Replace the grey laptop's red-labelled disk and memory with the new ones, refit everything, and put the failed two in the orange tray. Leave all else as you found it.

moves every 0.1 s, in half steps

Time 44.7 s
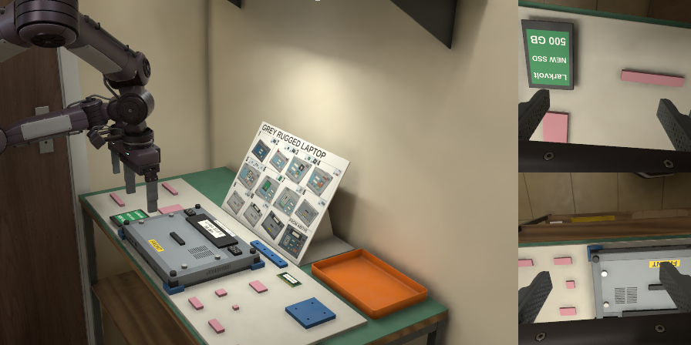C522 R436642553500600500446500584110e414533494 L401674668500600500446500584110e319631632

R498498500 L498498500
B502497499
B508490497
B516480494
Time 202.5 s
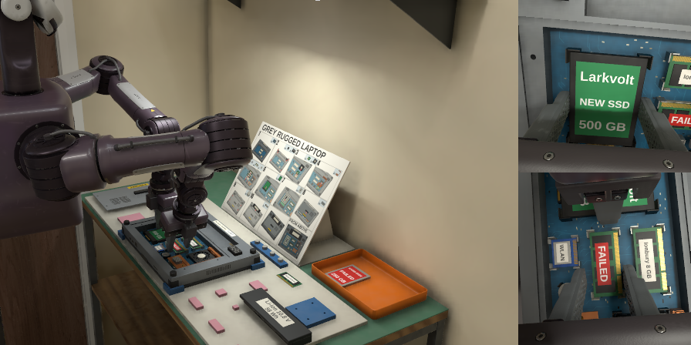C522 R449692595478591536585499552037e484592508 L439694617501600500551500414069e394594666

hold
hold
hold
hold
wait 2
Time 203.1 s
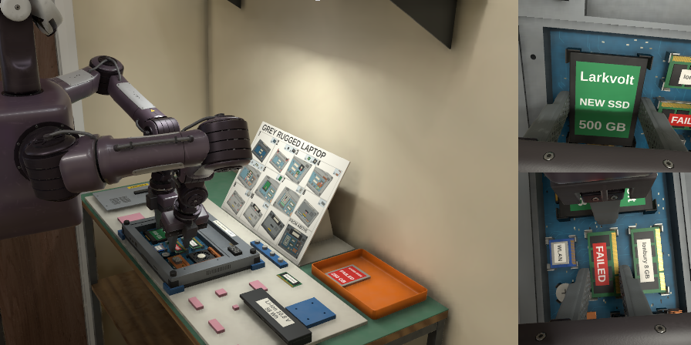C522 R450692595479591537586499552028e484592508 L439694617501600500551500414069e394595666

R501486496
R502472494 L498526499
R503460492
R503466492
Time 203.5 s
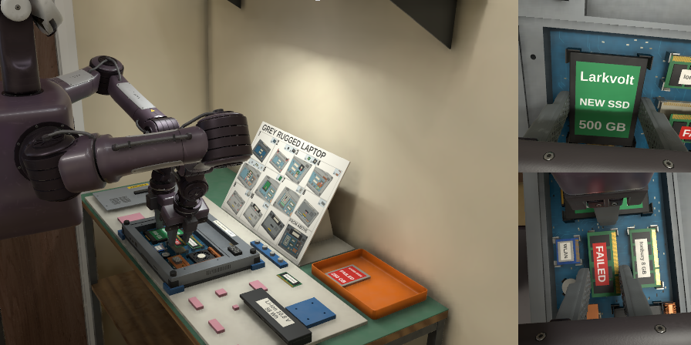C522 R450688594478591537585499552028e484589506 L439694617501600500551500414069e394595666

R504482495
hold
hold
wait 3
R500500503
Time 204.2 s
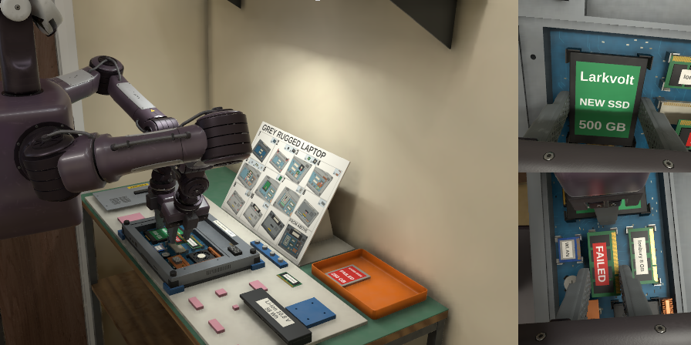C522 R450686594478591536586500552028e484588504 L439694617501600500551500414069e394595666

hold
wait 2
L498516499
L498508499
L498500499
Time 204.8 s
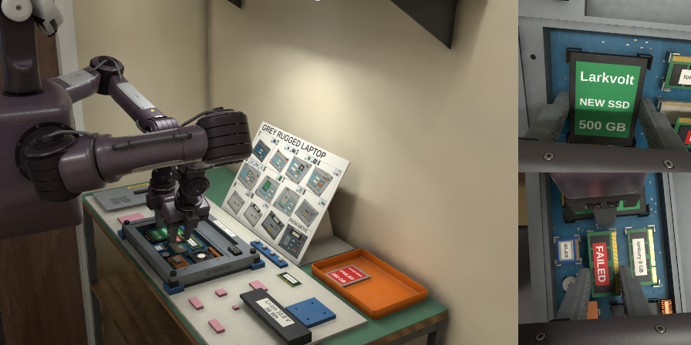C522 R451686594478591536586500552028e484588505 L439694617501600500551500414069e393595667

L498496499
L498494499
hold
hold
L500494497500500500510
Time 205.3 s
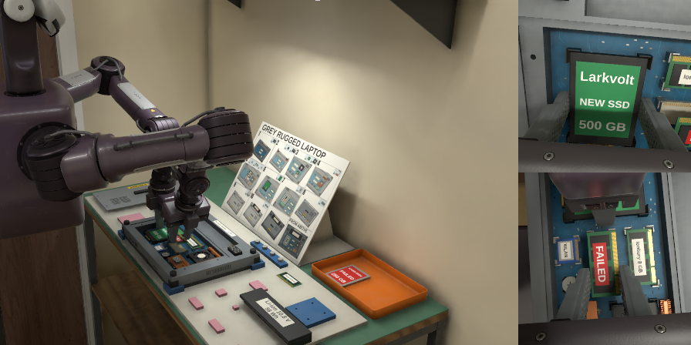C522 R451686594478591536586500552028e484588504 L439694617501600500551500414069e393594667

L498494499500500500508
hold
hold
hold
hold
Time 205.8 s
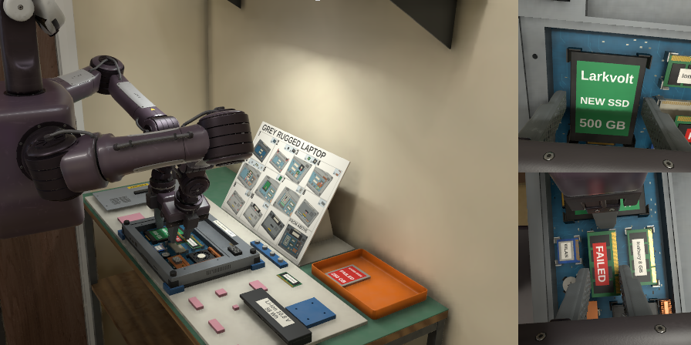C522 R451686594478591536586500552028e484588505 L439694617501600500551500414077e393594667

R502496497500502500500 L498490499
R509486494497504500500 L500468497
R523484489497510500500 L499456502500500500460e493474500
R540492482496518499500 L496460512500500500460
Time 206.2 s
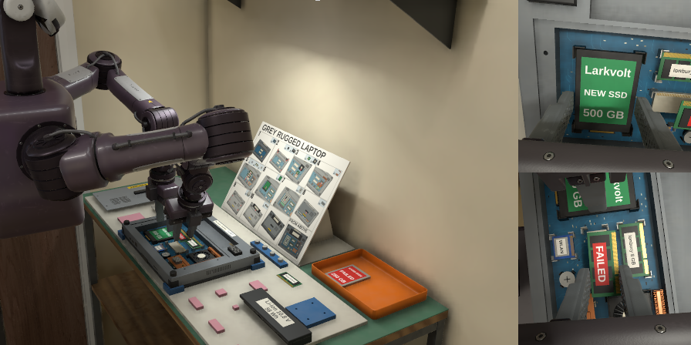C522 R453684593479591536587501549028e484586503 L439688618501600500551500414062e392591667

R558498475493526500500 L495474531499500502466
R567498472491530499500 L496490556
R570500472491532499500 L495502578
R572500473492534497500 L493504591
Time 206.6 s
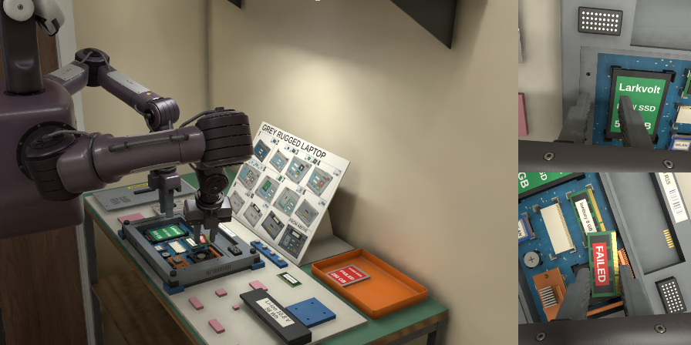C522 R469683587489593534597503525028e484586497 L438685632500600499551499414028e383590670

R571500470494534498500 L491506597
R571498470494534498500e497496480 L493506599503500500500e460500511
R571498470494534498500e498496482 L494506597
R573498471497534498500e498500482 L494504597
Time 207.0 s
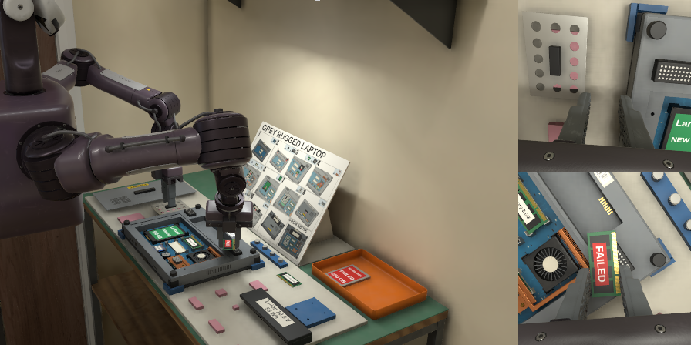C522 R485683581498595531600502499028e483585491 L437687654500600500551500414028e372590673

R571500470497534498500e499502484 L494504584
R571500470498534496500e499502484 L495504565
R571500470498532496500 L496502539
R572498468500532497500 L498498516
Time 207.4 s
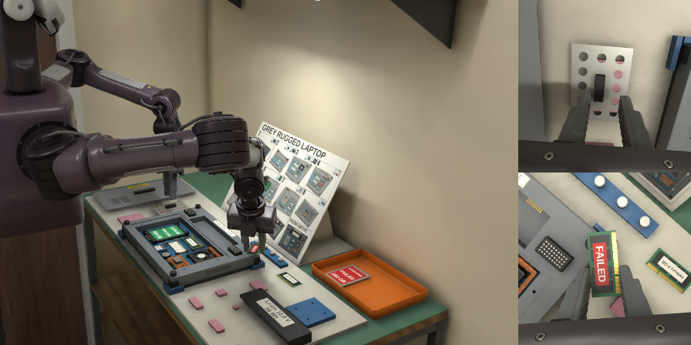C522 R501683575508595529597500474028e483585487 L436688667500600500551500414028e367591674

R572498468500534497500
R575500468502534497500
R578502470504534495500
R584506469504534495500
